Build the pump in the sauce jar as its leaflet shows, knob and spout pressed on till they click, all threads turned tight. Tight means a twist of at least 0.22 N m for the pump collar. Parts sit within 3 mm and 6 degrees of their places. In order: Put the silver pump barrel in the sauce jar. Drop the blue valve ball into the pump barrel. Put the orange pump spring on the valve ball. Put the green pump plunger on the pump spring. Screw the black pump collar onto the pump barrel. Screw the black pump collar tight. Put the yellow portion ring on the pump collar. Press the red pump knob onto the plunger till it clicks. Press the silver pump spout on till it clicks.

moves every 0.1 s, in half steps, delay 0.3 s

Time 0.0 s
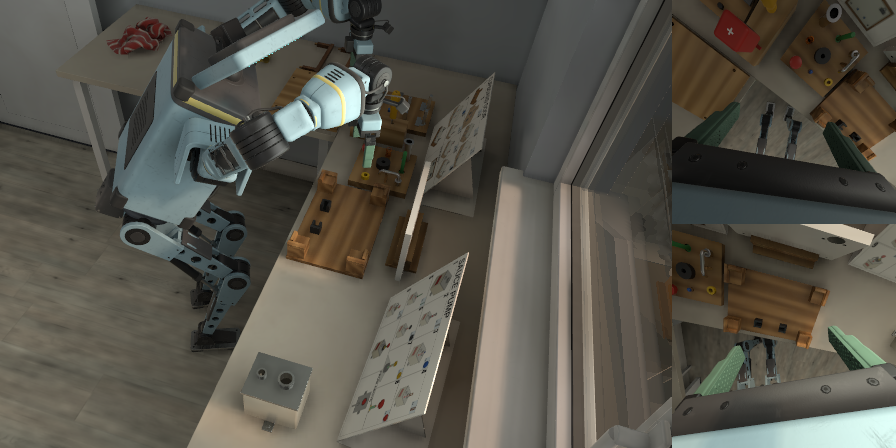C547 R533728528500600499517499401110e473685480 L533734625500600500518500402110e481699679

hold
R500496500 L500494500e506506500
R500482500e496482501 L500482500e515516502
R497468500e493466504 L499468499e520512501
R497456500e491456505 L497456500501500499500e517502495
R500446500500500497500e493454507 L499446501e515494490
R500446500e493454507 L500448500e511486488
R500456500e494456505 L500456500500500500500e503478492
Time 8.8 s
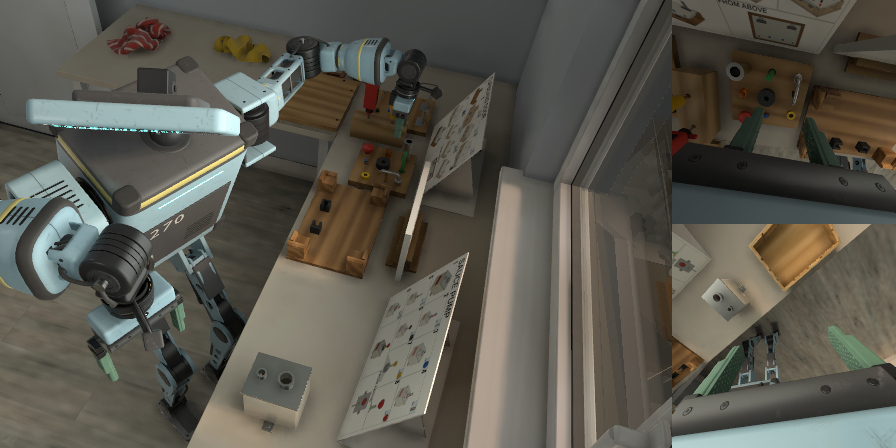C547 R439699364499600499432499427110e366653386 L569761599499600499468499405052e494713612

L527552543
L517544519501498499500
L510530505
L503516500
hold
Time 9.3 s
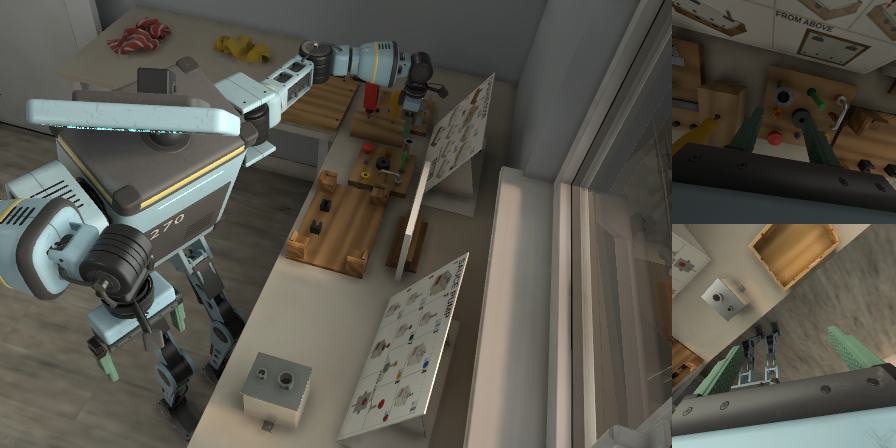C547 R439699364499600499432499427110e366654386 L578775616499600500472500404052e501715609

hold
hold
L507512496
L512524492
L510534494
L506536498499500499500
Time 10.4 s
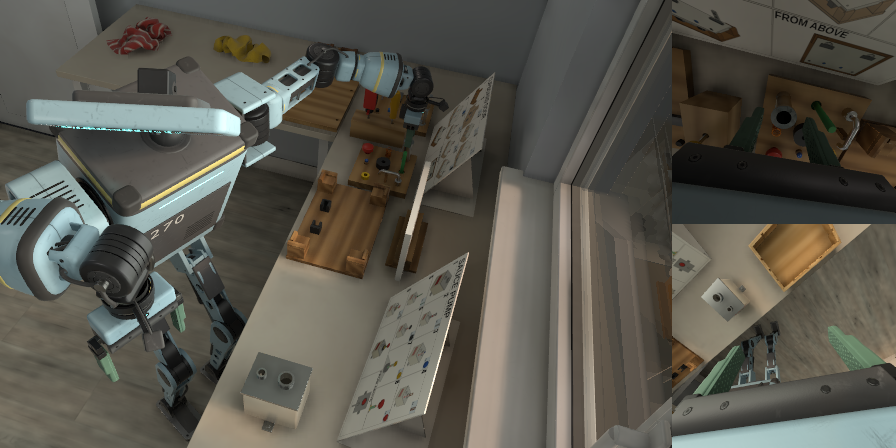C547 R439699364499600499432499427110e366654386 L580786615500600500472500404052e504716607

L500500500500500500474
hold
hold
hold
hold
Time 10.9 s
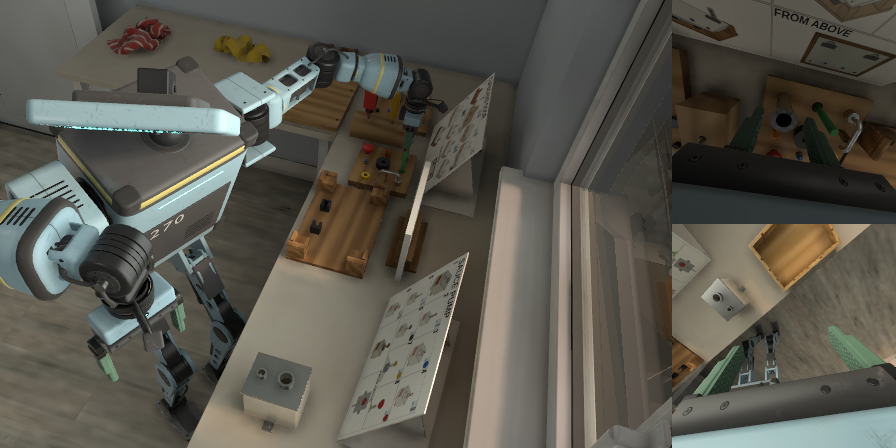C547 R439699364499600499432499427110e366654386 L580786615500600500472500404039e504716607

hold
L500478500500500500490
L499452499
L496424493e485496508
L491404484e484496509
L482394462
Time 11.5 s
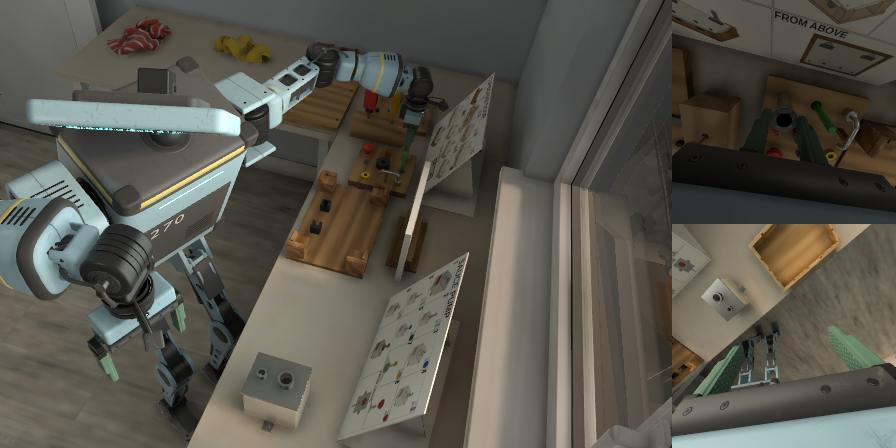C547 R439699364499600499432499427110e366654386 L580779615500600500472500404033e503715608

L471398437
L460424413
L453452395e480502510
L449476382e487506506
L448490378e494504502
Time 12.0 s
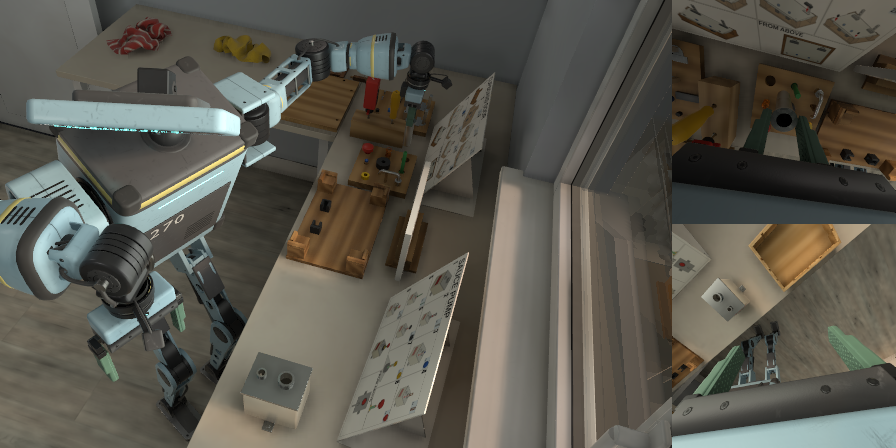C547 R439699364499600499432499427110e366654386 L572754598501600500473500404033e497713611

L448494375e506502498
L449494376e519500491
L450494374e528498486
L450496374e542500478
L450494374e554502471
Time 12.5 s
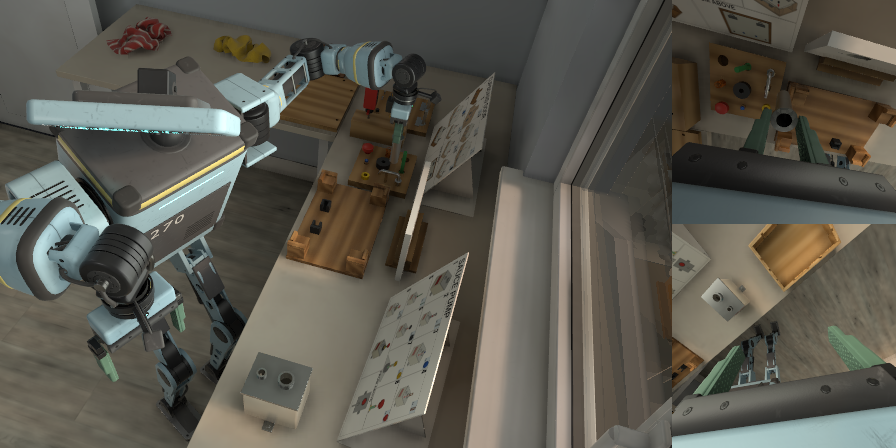C547 R439699364499600499432499427110e366653386 L560751569501600500472500404033e497714611

L453490371499500501500e566492457
L451500372
L451494372
L452492374
L452494374
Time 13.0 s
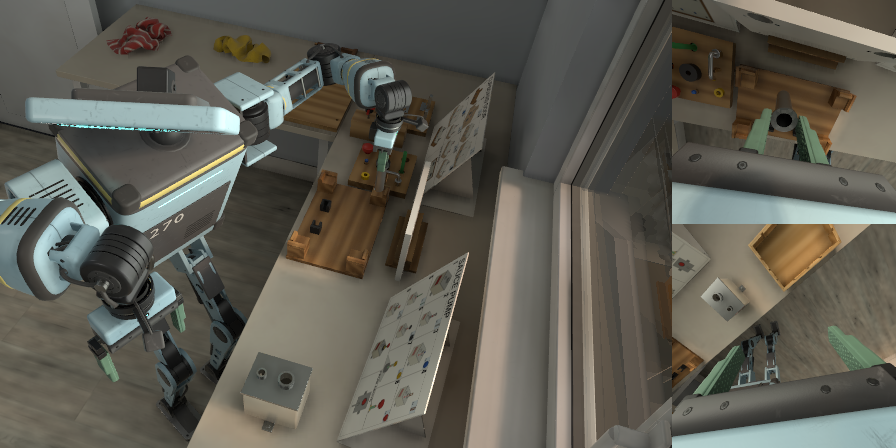C547 R439699364499600500432499427110e366654386 L546749534501600501473501404033e513713601

L452494374
L454492375e573490387
L455492377e563484378
L455492377e552484369
L452494377e539486364
